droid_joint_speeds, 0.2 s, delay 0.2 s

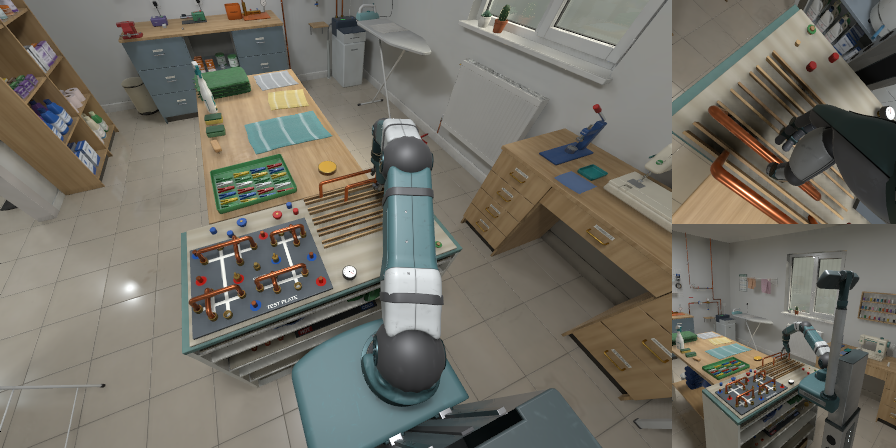R joints 24 57 60 63 156, 677 -270 117, 60 1 -80, -80 -1 -60, 29, tips 15 25 124, 24 69 126, 7 69 126. Torso joints 727. Base. Head -21 51. Camera 11 146 792, 58 -22 -78, -35 -94 0

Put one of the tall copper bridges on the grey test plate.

[-0.02, 0.09, -0.11, 0.02, 0.02, 0.84, -0.001, 0.050, 0.005, 0.000, -0.026, -0.001, 0.000, -0.030, 0.000, 0.000, 0.000, 0.000, 0.00, 0.00, 0.00]
